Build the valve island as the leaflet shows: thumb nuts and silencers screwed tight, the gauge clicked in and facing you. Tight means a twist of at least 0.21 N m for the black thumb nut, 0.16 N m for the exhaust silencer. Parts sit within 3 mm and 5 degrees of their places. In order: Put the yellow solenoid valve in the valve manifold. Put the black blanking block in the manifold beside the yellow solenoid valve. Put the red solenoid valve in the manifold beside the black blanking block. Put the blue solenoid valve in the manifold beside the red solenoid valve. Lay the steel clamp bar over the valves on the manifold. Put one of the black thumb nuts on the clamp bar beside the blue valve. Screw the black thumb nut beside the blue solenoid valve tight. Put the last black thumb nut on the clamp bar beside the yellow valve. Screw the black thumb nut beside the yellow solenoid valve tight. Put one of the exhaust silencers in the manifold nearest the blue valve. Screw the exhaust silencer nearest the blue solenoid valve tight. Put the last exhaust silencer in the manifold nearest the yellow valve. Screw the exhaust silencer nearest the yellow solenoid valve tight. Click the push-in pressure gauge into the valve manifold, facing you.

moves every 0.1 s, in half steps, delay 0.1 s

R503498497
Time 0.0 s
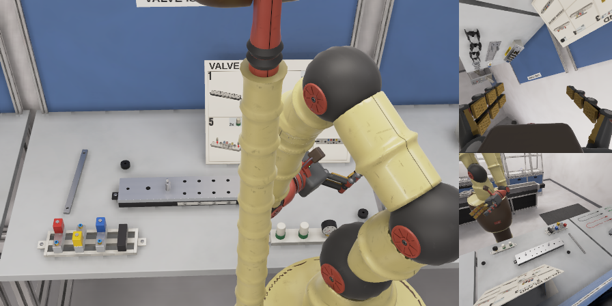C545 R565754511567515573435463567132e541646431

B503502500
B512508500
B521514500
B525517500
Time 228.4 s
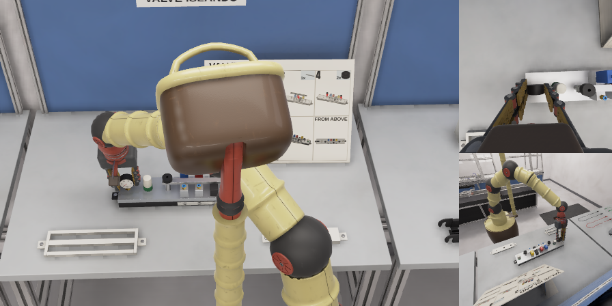C545 R433828547502596529600497504038e500712464

R503506497
R503494497
R503492497
hold
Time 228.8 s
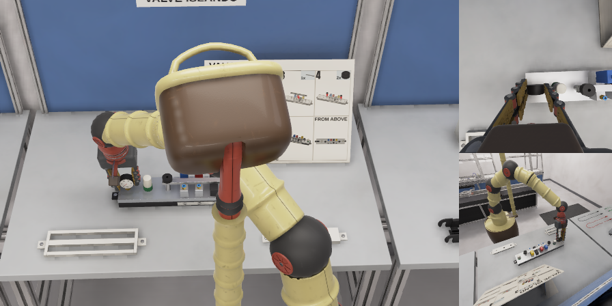C545 R433828547502596529600497504038e500712464

hold
hold
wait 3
R503494497497502500514
R503496497497502500508
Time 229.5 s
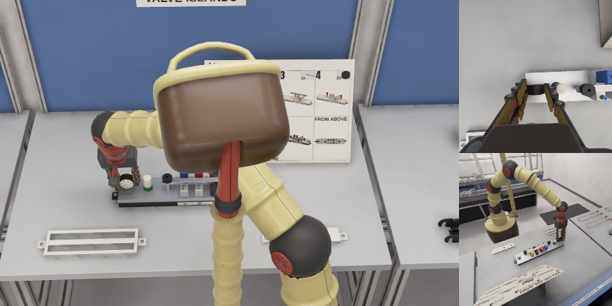C545 R433828547502596529600497504038e501712464

hold
R503496497500500500500
R503498500
hold
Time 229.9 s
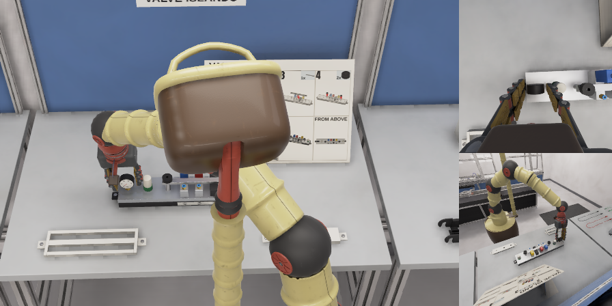C545 R433827547502596528600497504052e501712464

hold
hold
hold
hold
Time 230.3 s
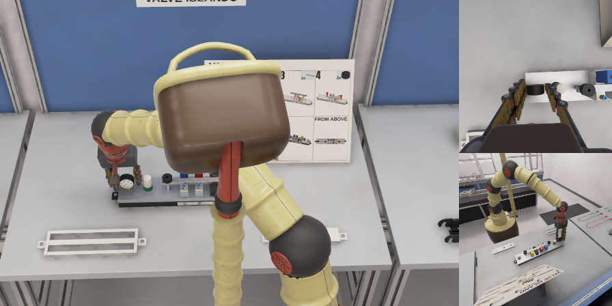C545 R433828547502596528600497504046e500712464

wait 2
R501488496
R502476491
R502452486
R504434477
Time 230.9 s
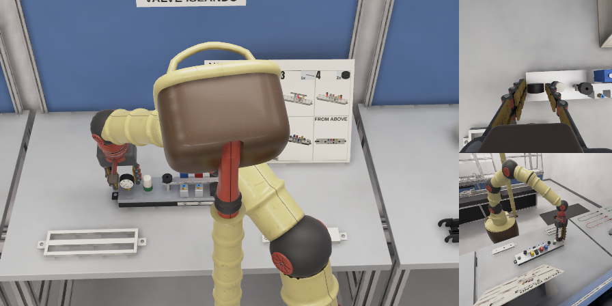C545 R433824546502596528600497504046e502710462

R508424472
R516426466500500500540
R530430458500500500540
R542432447498500499540
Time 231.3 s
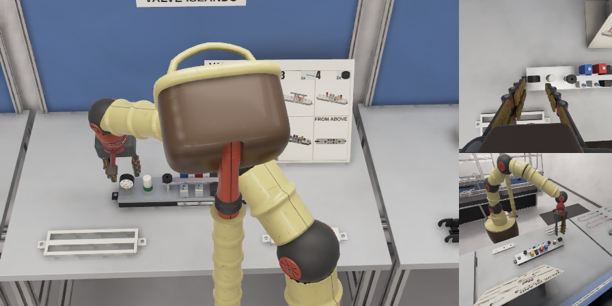C545 R436809539501596529600497504047e509703455

R546434445498500499540
R541442451498500499540
R528460466500502500540
R515478482498502499540
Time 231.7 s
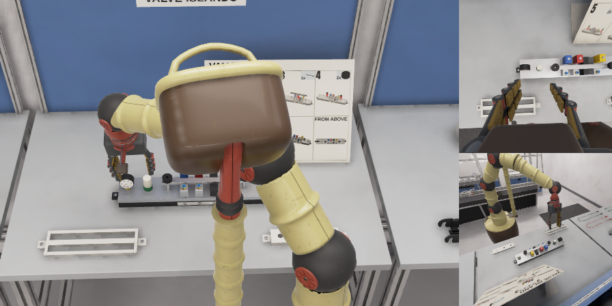C545 R444798530501596529600498504077e518696445

R506490492498500499540
R501496498498500499540
R503496497500500500537
hold
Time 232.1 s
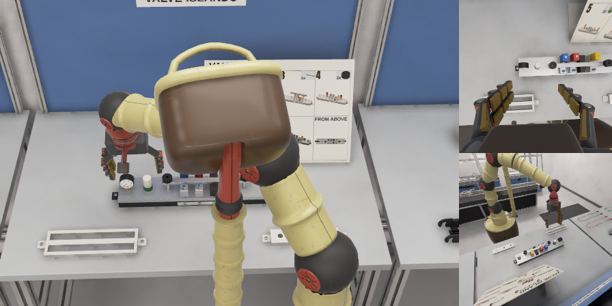C545 R444797529502596528600497504112e519696445

hold
hold
hold
hold
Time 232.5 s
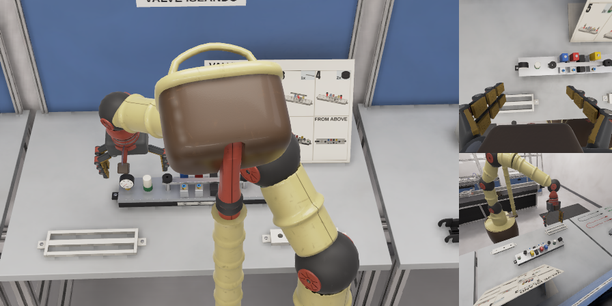C545 R444797529502596528600497504132e519696445

R503496500
hold
hold
hold
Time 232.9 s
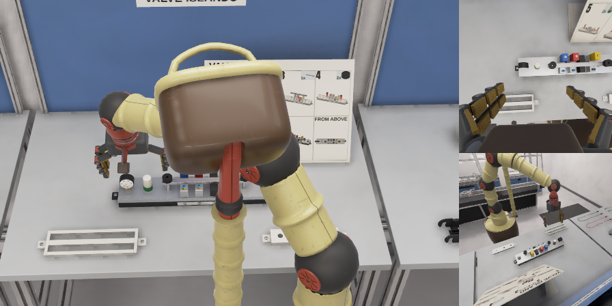C545 R444797529502596528600497504132e519696445

hold
hold
hold
hold
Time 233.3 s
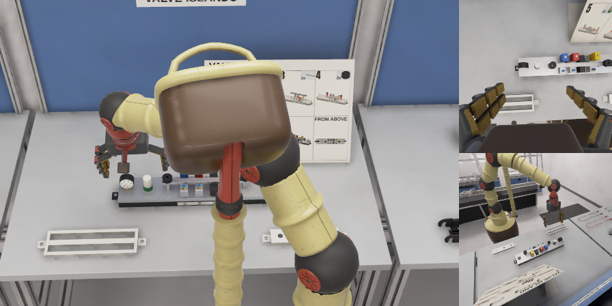C545 R444797529502596528600497504132e519696445

done
